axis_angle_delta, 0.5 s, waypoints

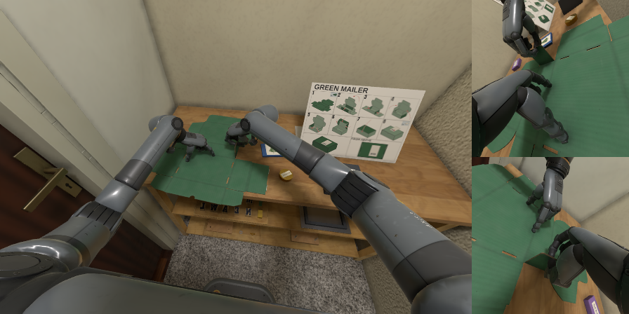R 659 82 57, 12 -2 -99, 31 95 2, 0, tips 18 38 105, 25 54 105, 6 44 72, -13 40 64. L 609 239 15, 1 -1 -100, -49 87 -1, 69, tips 17 13 122, 29 -103 124, 6 -44 75, -13 -41 67. Base. Head 8 50. Camera 123 10 616, 64 9 -77, 14 -99 0

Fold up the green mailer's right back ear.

right position: 0.2 0.1 -0.2; rotation: -0.56 0.83 0.03 0.1; thumb: 0.2 1.6 -0.7; index: -0.1 -1.4 -0.8; middle: 0.0 0.0 -0.6; ring: 0.0 0.0 -0.5
left position: -0.2 0.1 0.9; rotation: 0.65 0.74 -0.17 0.9; gripper: 5.3; thumb: 0.0 -0.9 0.2; index: -0.1 1.4 0.3; middle: 0.0 0.0 0.0; ring: 0.0 0.0 0.0
base: 0.0 0.0 0.0
head: 0.2 0.0
